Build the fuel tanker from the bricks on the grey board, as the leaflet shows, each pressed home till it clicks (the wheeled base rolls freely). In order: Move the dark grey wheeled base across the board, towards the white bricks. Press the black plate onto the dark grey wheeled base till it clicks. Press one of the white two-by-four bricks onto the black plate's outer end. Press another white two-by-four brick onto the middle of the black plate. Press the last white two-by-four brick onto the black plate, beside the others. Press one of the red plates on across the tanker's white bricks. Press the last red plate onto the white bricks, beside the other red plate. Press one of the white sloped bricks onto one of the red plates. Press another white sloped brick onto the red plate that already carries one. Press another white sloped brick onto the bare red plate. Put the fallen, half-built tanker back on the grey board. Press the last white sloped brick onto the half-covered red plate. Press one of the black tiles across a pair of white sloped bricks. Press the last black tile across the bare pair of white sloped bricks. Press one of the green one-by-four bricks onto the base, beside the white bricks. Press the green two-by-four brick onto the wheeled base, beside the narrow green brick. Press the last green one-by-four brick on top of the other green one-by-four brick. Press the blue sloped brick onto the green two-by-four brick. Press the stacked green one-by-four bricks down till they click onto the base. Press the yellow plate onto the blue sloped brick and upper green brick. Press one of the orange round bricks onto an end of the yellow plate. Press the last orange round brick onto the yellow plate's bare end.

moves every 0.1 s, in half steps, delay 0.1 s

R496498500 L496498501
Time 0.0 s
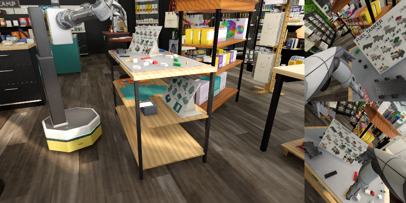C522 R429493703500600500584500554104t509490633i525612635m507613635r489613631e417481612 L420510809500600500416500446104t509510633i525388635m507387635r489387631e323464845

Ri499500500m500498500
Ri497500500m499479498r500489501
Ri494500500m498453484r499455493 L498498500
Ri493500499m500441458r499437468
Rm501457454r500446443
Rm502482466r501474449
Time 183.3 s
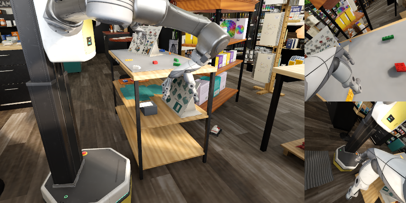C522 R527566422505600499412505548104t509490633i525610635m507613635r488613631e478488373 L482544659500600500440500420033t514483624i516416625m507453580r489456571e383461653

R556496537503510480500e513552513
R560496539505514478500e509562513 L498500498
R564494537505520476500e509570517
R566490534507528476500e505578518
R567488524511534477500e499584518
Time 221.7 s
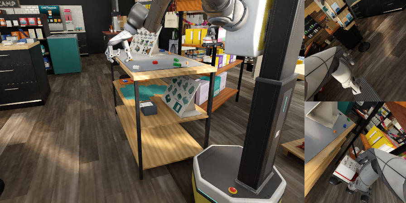C522 R623540682501600500479501598057t512512634i525586635m507586635r489587631e709525644 L461544487500600500600500501033t514483624i516416625m507453580r489456571e525462412

R391502505502514501500t500536492e395466547
R391502507502516501500t500536492e390476537
R390502512500516503500t500536492e386474529
R392504513500514503500t500536492e384484519
R392504513502514501500t500536492e377498509
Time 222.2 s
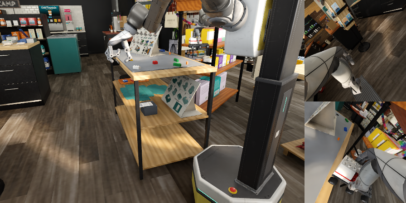C522 R593541683501600500493500600057t512512634i525586635m507586635r489587631e681516655 L461544487500600500600500501033t514483624i516416625m507453580r489456571e526462412

R392506513502516501500t500536492e375504499
R393506514502516501500t500536492
R396506517502514501500t500536492
R403506515502514501500t500536492
R414506511502516501500t500536492
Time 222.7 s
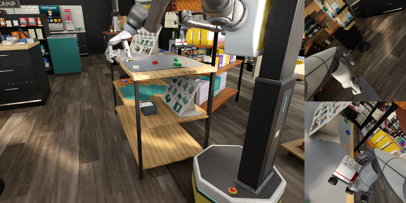C522 R564543687501600500507500600057t512512634i525586635m507586635r489587631e649515655 L461544487500600500600500501033t514483624i516416625m507453580r489456571e526462412

R426504510502516501500t500536492
R440502509502516501500t500536492
R451500508502514501500t500536492
R465500507502512501500t500536492
R476500506502508501500t500536492
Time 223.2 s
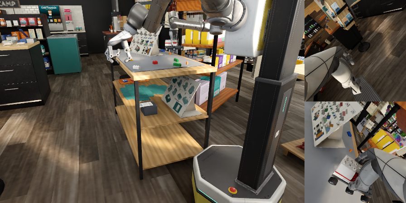C522 R544545690501600499521500598057t512512634i525586635m507586635r489587631e626512647 L461544487500600500600500501033t514483624i516416625m507453580r489456571e526462412

Rt500536492
Rt500536492
Rt500536492
Rt500536492
Rt500536492
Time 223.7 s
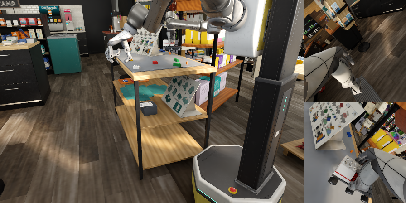C522 R541545691500600500524500597057t512512634i525586635m507586635r489587631e621511645 L461544487500600500600500501033t514483624i516416625m507453580r489456571e526462412

Rt500536492
Rt500536492
R506498500t500536492
Rt500536492
Rt500536493
Rt500536493
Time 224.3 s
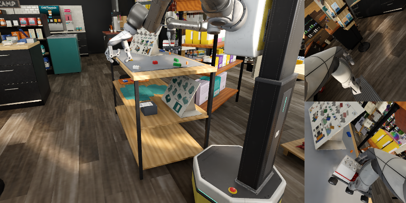C522 R541546691500600500524500597057t512512634i525586635m507586635r489587631e621511645 L461544487500600500600500501033t514483624i516416625m507453580r489456571e526462412

Rt500536492
Rt500536492
Rt500537492 B501501500
Rt500536492 B501502499
Rt500536492 B502504499
Rt500536492 B502505499
Rt500536492 B503505499
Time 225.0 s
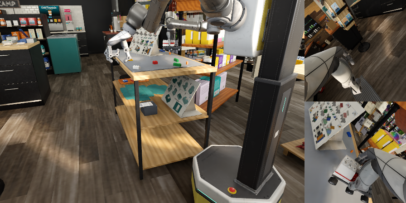C522 R540546691500600500524500597057t512512634i525586635m507586635r489587631e621511645 L460544487500600500600500501033t514483624i516416625m507453580r489456571e525462412

Rt500536492 B503506498
Rt500536492 B503507498
Rt500536492 B504508497
Rt500536492 B505508497
Rt500536492 B505509498
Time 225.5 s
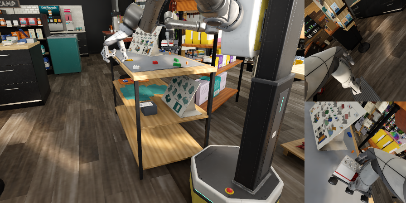C522 R538545690500600500525500597057t512512634i525586635m507586635r489587631e618511644 L456544488500600500600500500033t514483624i516416625m507453580r489456571e520462412

Rt500536492 B504509498
Rt500536492 B504509497
Rt500536492 B505509497
Rt500536492 B505509497
Rt500536492 B505509497
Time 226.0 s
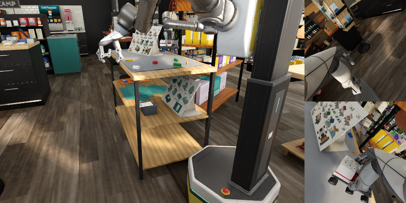C522 R534545690500600500526500597057t512512634i525586635m507586635r489587631e614511643 L450544488500600500600500499033t514483624i516416625m507453580r489456571e514462412

Rt500536492 B505509497
Rt500536492 B505509498
Rt500536493 B504509498
Rt500536493 B504508498
Rt500536492 B504507498
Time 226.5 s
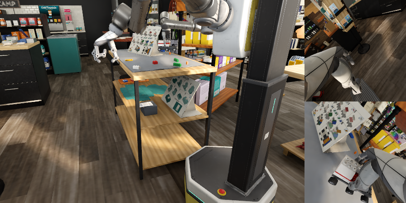C522 R531546690500600500527500596057t512512634i525586635m507586635r489587631e610511643 L444544489500600500600500498033t514483624i516416625m507453580r489456571e508462412

Rt500537492 B503506498
Rt500537492 B502506498
Rt500536492 B502505499
Rt500536492 B502503499
Rt500536492 B502502499
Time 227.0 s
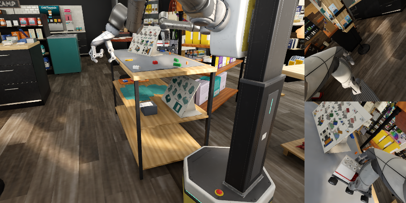C522 R529545690500600500527500596057t512512634i525586635m507586635r489587631e607511642 L441544489500600500600500497033t514483624i516416625m507453580r489456571e504462412

Rt500536492
Rt500536492
Rt500536492 B500501500
Rt500536492 B501502500
Rt500536492 B501503499
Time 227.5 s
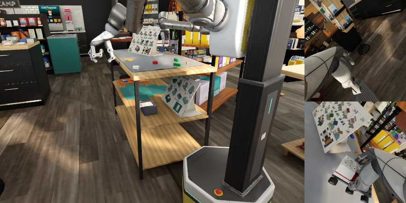C522 R528546690500600500528500596057t512512634i525586635m507586635r489587631e607511642 L441544490500600500600500497033t514483624i516416625m507453580r489456571e503462412

Rt500536492 B502504499
Rt500536492 B502505499
Rt500536492 B503505499
Rt500536492 B503506498
Rt500536492 B504507498
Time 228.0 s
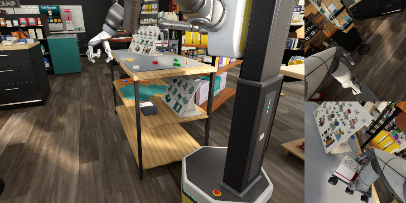C522 R526546689500600500528500596057t512512634i525586635m507586635r489587631e605511641 L438544490500600500600500497033t514483624i516416625m507453580r489456571e500462412

Rt500536492 B504508497
Rt500536492 B504508497
Rt500536492 B504509498
Rt500536492 B505509498
Rt500536492 B505509497
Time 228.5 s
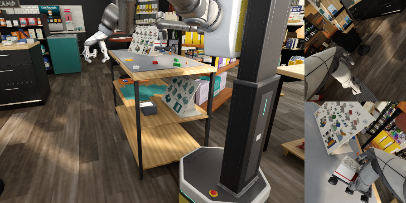C522 R523546689500600500529500596057t512512634i525586635m507586635r489587631e601511640 L433544490500600500600500496033t514483624i516416625m507453580r489456571e495462412

Rt500536492 B505509497
Rt500536492m500488496 B505510497
Rt500536492 B505510497
Rt500536493 B505509497
Rt500536492 B505509498
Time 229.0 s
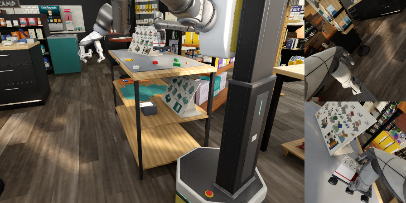C522 R520546689500600500530500595057t512512634i525585635m507586634r489587631e597511640 L427544491500600500600500495033t514483624i516416625m507453580r489456571e488462412

Rt500536492 B505509498
Rt500537492 B504508497
Rt500537492 B504508497
Rt500536492 B504507498
Rt500536492 B503506499
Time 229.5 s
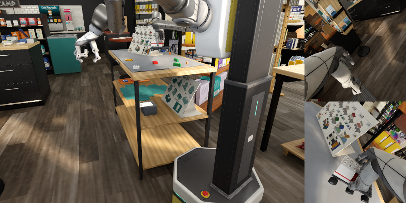C522 R516546689500600500531500595057t512512634i525586635m507586634r489587631e593511639 L422544492500600500600500494033t514483624i516416625m507453580r489456571e482462413

Rt500536492 B503506499
Rt500536492 B502505498
Rt500537492 B502504498
Rt500537492 B501503499
Rt500536492
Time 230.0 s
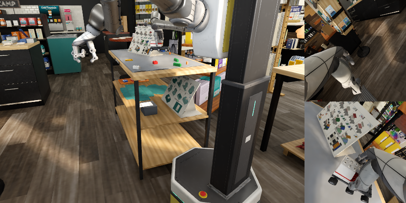C522 R514546689500600500531500595057t512512634i525586635m507586634r489587631e591511638 L419544493500600500600500493033t514483624i516416625m507453580r489456571e478462413

Rt500536492
Rt500536492 B501501500
Rt500537492m499488497
Rt500537492 B501502499
Rt500536492 B502503499
